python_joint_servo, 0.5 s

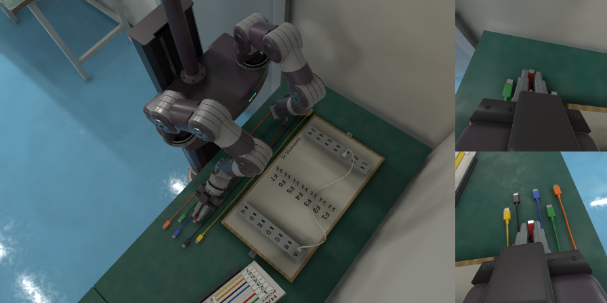R joints -11 66 49 99 75 -54 42, 209 -337 24, -1 -80 -60, -100 0 1, 15. L joints -12 63 56 93 76 -54 40, 211 336 20, 1 80 -60, 100 -1 -1, 15. Torso joints 817. Base. Camera 613 -428 1305, -35 26 -90, 75 66 -10
right.servo_j([-0.197, 1.160, 0.853, 1.720, 1.317, -0.937, 0.736])
right.gripper.move(0.015)
left.servo_j([-0.201, 1.107, 0.971, 1.618, 1.334, -0.936, 0.692])
left.gripper.move(0.015)
torso.move(0.817)
base.move(0.000, 0.000, 0.000)

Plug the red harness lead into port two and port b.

right.servo_j([-0.216, 1.122, 0.856, 1.757, 1.329, -0.928, 0.741])
right.gripper.move(0.000)
left.servo_j([-0.223, 1.072, 0.971, 1.653, 1.355, -0.926, 0.692])
left.gripper.move(0.000)
